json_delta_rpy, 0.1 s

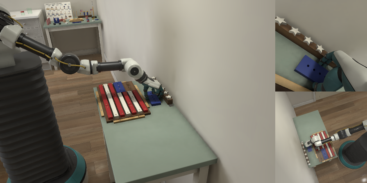R 645 -451 16, 3 0 -100, 96 -29 3, 47, tips 15 15 124, 24 77 125, 6 76 126, -10 41 57, -22 42 51. Base. Camera 51 -1358 663, 42 76 -49, 87 -50 -4

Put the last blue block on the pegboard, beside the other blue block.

{"arm": {"position": {"x": 0.0, "y": -0.1, "z": 7.5}, "grip": 0.33, "ring": {"ring_x": -0.9, "ring_y": 1.4, "ring_z": -1.1}}}
